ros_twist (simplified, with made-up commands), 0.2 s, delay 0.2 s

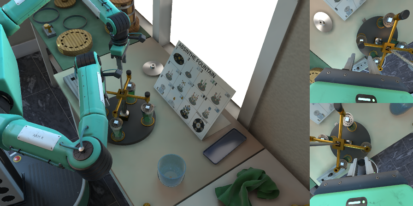R 461 -176 233, 19 -3 -98, -20 -98 0, 22. L 574 -8 251, 0 0 -100, -55 -84 0, 40. Base. Camera 361 -1007 1174, 23 61 -76, 94 -33 1

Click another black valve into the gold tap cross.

right_twist: {linear: {x: 0.021, y: -0.029, z: -0.021}, angular: {x: 0.00, y: 0.00, z: 0.00}}
right_gripper: {position: 0.011}
left_twist: {linear: {x: -0.192, y: 0.111, z: -0.084}, angular: {x: -0.03, y: 0.03, z: 0.16}}
left_gripper: {position: 0.040}
cmd_vel: {linear: {x: 0.000, y: 0.000}, angular: {z: 0.00}}
